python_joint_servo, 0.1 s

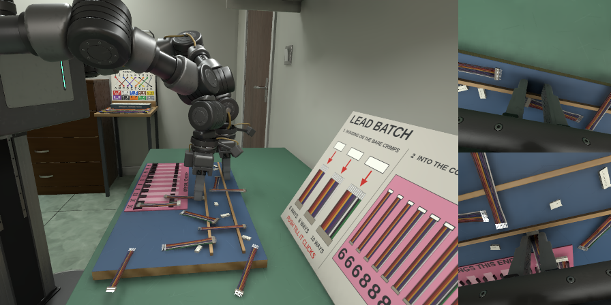R joints 98 -11 -126 62 -64 31 -33, 561 -13 35, -11 -4 -99, 30 -95 0, 13. L joints 99 11 -124 77 -60 14 -5, 605 153 32, 4 1 -100, 31 -95 0, 24. Torso joints 644. Camera 750 -637 339, -16 95 -28, 98 18 2
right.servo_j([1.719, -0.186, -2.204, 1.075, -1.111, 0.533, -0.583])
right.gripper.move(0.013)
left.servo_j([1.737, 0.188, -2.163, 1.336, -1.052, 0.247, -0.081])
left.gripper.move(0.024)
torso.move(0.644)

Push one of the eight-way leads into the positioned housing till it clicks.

right.servo_j([1.729, -0.150, -2.172, 1.145, -1.090, 0.457, -0.545])
right.gripper.move(0.027)
left.servo_j([1.720, 0.178, -2.169, 1.302, -1.051, 0.287, -0.105])
torso.move(0.643)
